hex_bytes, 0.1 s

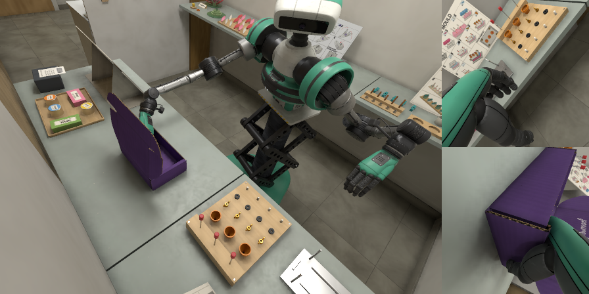R -296 727 663, -66 59 -47, 65 15 -74, 9, tips 13 33 124, 21 58 124, 4 56 125, -12 55 121, -27 56 109. L 525 589 427, 6 99 -12, 89 0 45, 73, tips 15 -3 124, 21 -91 125, 4 -91 125, -13 -92 122, -27 -93 108. Base. Camera 1574, 8 73 68, 99 -11 0

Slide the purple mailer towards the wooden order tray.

800800800800800800FFF8008008008008008008008008008008008008008008008008008008008008003C8800800800800800800800800800800800800800800800800800800
